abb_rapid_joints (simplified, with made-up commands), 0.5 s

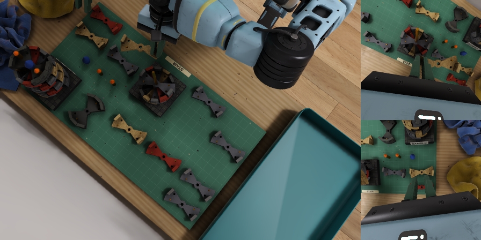R joints 137 69 -90 128 85 -81 -132, 481 -289 160, 42 9 -90, 20 -98 0, 18. L joints 150 5 -99 105 -87 86 113, 456 -34 170, 41 10 -91, 25 -97 1, 7. Torso joints 346. Base. Camera 689 250 1080, -14 -12 -98, -63 77 -1
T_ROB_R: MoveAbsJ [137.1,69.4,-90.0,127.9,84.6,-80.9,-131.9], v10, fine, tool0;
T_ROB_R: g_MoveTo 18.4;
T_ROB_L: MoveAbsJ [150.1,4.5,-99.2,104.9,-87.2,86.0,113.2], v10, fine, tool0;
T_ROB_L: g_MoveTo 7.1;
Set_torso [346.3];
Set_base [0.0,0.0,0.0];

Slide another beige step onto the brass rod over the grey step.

T_ROB_L: MoveAbsJ [155.9,10.7,-98.8,103.9,-78.9,93.6,121.4], v200, fine, tool0;
T_ROB_L: g_MoveTo 0.0;
Set_base [-0.2,-0.1,0.0];
